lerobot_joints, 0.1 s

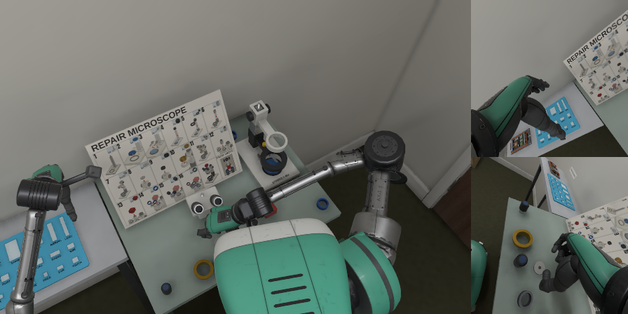R joints 117 50 -114 135 69 -41 33, 378 -20 69, -1 0 -100, 49 87 0, 26, tips 16 19 107, 16 76 107, 6 44 74, -10 40 66, -21 39 60. L joints 103 61 -52 101 75 -98 33, 541 296 341, 0 0 -100, -100 0 0, 96, tips 15 12 123, 21 -106 124, 4 -106 125, -13 -107 122, -28 -104 102. Torso joints 179. Base. Camera -44 184 1229, 47 -27 -84, -48 -88 2
{"right_j1.pos": 117.5, "right_j2.pos": 50.1, "right_j3.pos": -114.5, "right_j4.pos": 134.9, "right_j5.pos": 68.6, "right_j6.pos": -41.1, "right_j7.pos": 33.3, "right_grip.pos": 27, "right_thumb_x.pos": 16.4, "right_thumb_y.pos": 18.7, "right_thumb_z.pos": 106.8, "right_index_x.pos": 16.2, "right_index_y.pos": 75.8, "right_index_z.pos": 107.3, "right_middle_x.pos": 6.2, "right_middle_y.pos": 43.9, "right_middle_z.pos": 74.3, "right_ring_x.pos": -9.6, "right_ring_y.pos": 39.8, "right_ring_z.pos": 66.4, "right_little_x.pos": -21.4, "right_little_y.pos": 39.0, "right_little_z.pos": 60.1, "left_j1.pos": 103.2, "left_j2.pos": 61.4, "left_j3.pos": -52.3, "left_j4.pos": 101.4, "left_j5.pos": 75.0, "left_j6.pos": -98.1, "left_j7.pos": 33.4, "left_grip.pos": 100, "left_thumb_x.pos": 15.1, "left_thumb_y.pos": 12.0, "left_thumb_z.pos": 123.1, "left_index_x.pos": 21.1, "left_index_y.pos": -105.7, "left_index_z.pos": 124.2, "left_middle_x.pos": 4.0, "left_middle_y.pos": -106.2, "left_middle_z.pos": 125.3, "left_ring_x.pos": -12.5, "left_ring_y.pos": -106.9, "left_ring_z.pos": 121.5, "left_little_x.pos": -28.1, "left_little_y.pos": -104.4, "left_little_z.pos": 102.2, "t1.pos": 179.4, "forward.pos": 0.0, "left.pos": 0.0, "turn_left.pos": 0.0}

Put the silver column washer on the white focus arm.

{"right_j1.pos": 114.2, "right_j2.pos": 49.2, "right_j3.pos": -117.2, "right_j4.pos": 131.9, "right_j5.pos": 64.9, "right_j6.pos": -37.7, "right_j7.pos": 30.8, "right_grip.pos": 27, "right_thumb_x.pos": 16.3, "right_thumb_y.pos": 18.6, "right_thumb_z.pos": 106.9, "right_index_x.pos": 16.1, "right_index_y.pos": 76.4, "right_index_z.pos": 107.3, "right_middle_x.pos": 6.2, "right_middle_y.pos": 43.9, "right_middle_z.pos": 74.3, "right_ring_x.pos": -9.7, "right_ring_y.pos": 39.7, "right_ring_z.pos": 66.3, "right_little_x.pos": -21.2, "right_little_y.pos": 39.0, "right_little_z.pos": 60.2, "left_j1.pos": 103.5, "left_j2.pos": 61.3, "left_j3.pos": -52.2, "left_j4.pos": 101.3, "left_j5.pos": 75.1, "left_j6.pos": -98.5, "left_j7.pos": 33.4, "left_grip.pos": 100, "left_thumb_x.pos": 15.1, "left_thumb_y.pos": 12.0, "left_thumb_z.pos": 123.1, "left_index_x.pos": 21.1, "left_index_y.pos": -105.7, "left_index_z.pos": 124.2, "left_middle_x.pos": 4.0, "left_middle_y.pos": -106.2, "left_middle_z.pos": 125.3, "left_ring_x.pos": -12.5, "left_ring_y.pos": -106.9, "left_ring_z.pos": 121.5, "left_little_x.pos": -28.1, "left_little_y.pos": -104.4, "left_little_z.pos": 102.2, "t1.pos": 177.3, "forward.pos": 0.0, "left.pos": 0.0, "turn_left.pos": 0.0}
